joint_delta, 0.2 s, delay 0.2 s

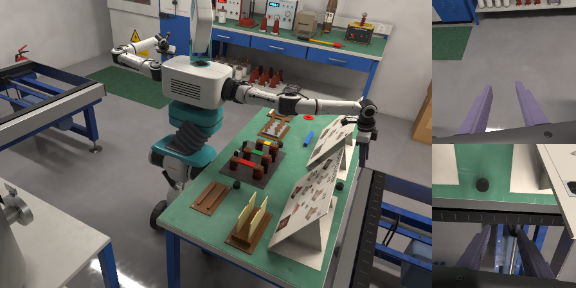R joints 65 122 -74 53 -77 79 -152, 42 -855 134, 9 -23 -97, 99 -6 11, 50. L joints 104 86 -96 105 -110 60 34, 555 502 155, 68 12 -72, 17 -98 0, 44. Torso joints 267. Base. Camera -1275 -766 938, 75 36 -56, 47 -88 6

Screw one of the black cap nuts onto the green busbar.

R575513357528518533470500 L500500500500499500501500 B500500500
